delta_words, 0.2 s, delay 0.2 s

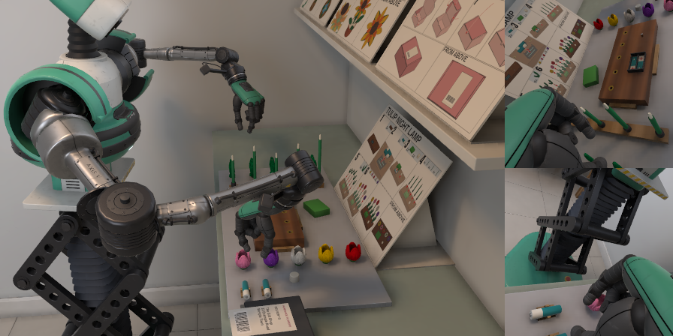R -9 605 953, 0 100 0, -82 0 57, 16, tips 15 24 124, 16 66 125, 6 44 74, -10 40 66, -21 39 59. L -33 536 1511, -5 100 -6, -69 1 72, 14, tips 15 -25 124, 16 -64 125, 6 -44 74, -10 -40 66, -21 -39 60. Base. Camera 723, -1 40 91, 100 2 0

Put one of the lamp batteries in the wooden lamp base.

R right 17 down 49 away 7 ccw 34 close 2t499501500i499502501m500500501r500500500l500501499 L left 2 down 2 away 2 cw 1 close 2t499498500i499498500m500500501r500499500l500499500 B500500500
